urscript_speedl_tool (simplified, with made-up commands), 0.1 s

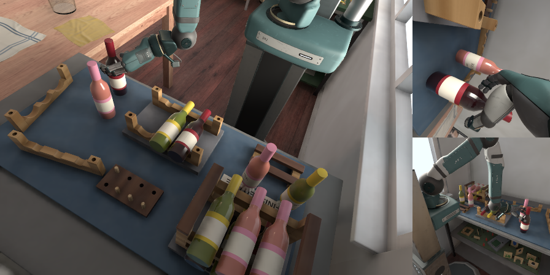R -227 490 619, -82 43 39, -43 -1 -90, 70, tips 15 4 124, 24 89 125, 6 89 125. Base. Camera 1427, 11 81 58, 99 -13 0

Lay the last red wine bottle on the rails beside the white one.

speedl(in_tool([0.113, -0.005, 0.050, -0.08, -0.25, -0.12]), a=5)
rq_move(67)
set_thumb([0.000, 0.000, 0.000])
set_index([0.000, 0.000, 0.000])
set_middle([0.000, 0.000, 0.000])
set_base([0.000, 0.000, 0.00])
